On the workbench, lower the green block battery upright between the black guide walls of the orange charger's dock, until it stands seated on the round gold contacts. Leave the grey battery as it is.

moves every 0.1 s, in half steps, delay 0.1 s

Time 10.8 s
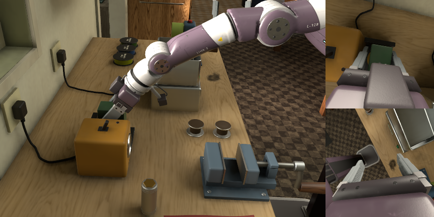C532 R561574514498593463406511531094e607468535 L466616426439579501502500600065e566545432

L545408498500500500530
L554404498
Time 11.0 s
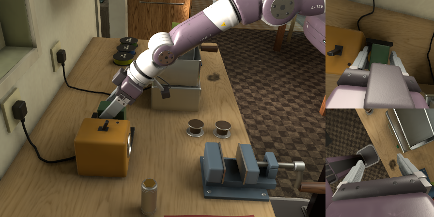C532 R561574514499593463406511531094e607467535 L469609426439579501502500600065e566532432

L556414499
L547436498
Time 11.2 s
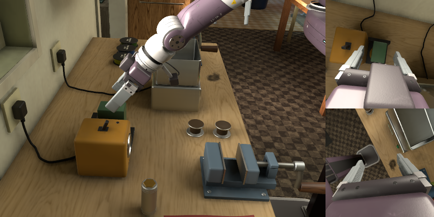C532 R561574514499593463406511531094e607467535 L474599425438579501502500600094e569517432

L533456498
L519480499
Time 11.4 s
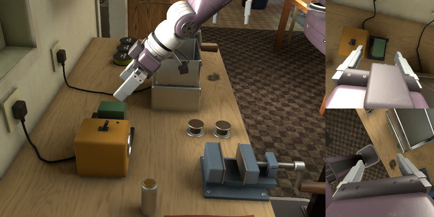C532 R561574514498593463406511531094e607468535 L479592425438579501502500600094e572508432

L507492499
hold
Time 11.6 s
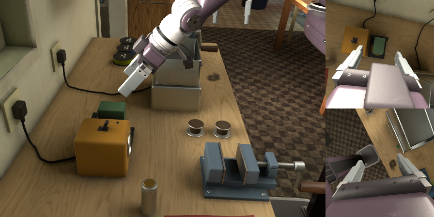C532 R561574514498593463406511531094e607468535 L481589425439579501502500600094e574505432

hold
hold
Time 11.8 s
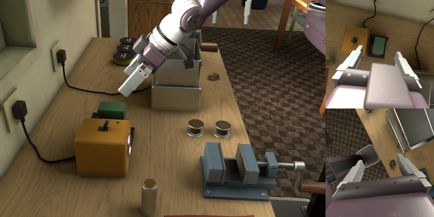C532 R561574514498593463406511531094e607468535 L481589425439579501502500600094e574505432

hold
hold
hold
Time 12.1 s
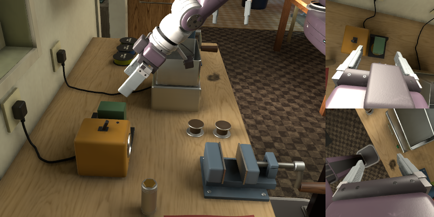C532 R561574514498593463406511531094e607468535 L481589425439579501503500600094e574505432

hold
hold
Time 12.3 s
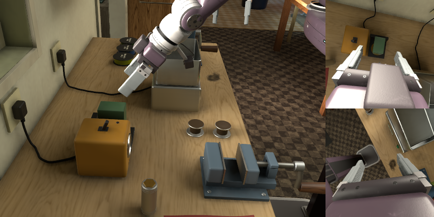C532 R561574514498593463406511531094e607468535 L481589425439579501503500600094e574505432

hold
hold
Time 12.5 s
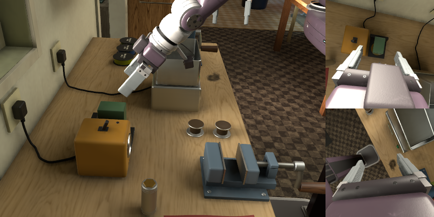C532 R561574514498593463406511531094e607468535 L481589425439579501503500600094e574505432

hold
hold
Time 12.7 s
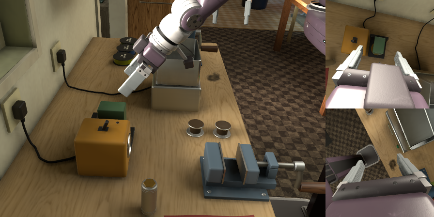C532 R561574514498593463406511531094e607468535 L481589425439579502503500600094e574505432

hold
hold
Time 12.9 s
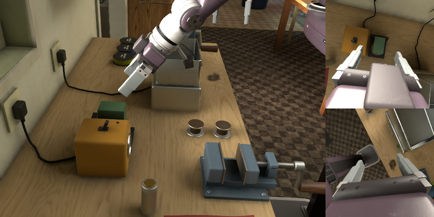C532 R561574514498593463406511531094e607468535 L481589425439579502503500600094e574505432

hold
hold
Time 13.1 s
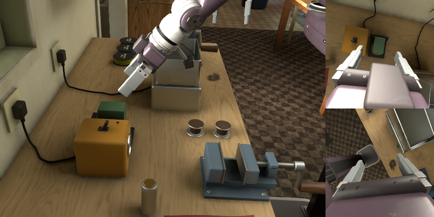C532 R561574514498593463406511531094e607468535 L481589425439579502503500600094e574505432

done
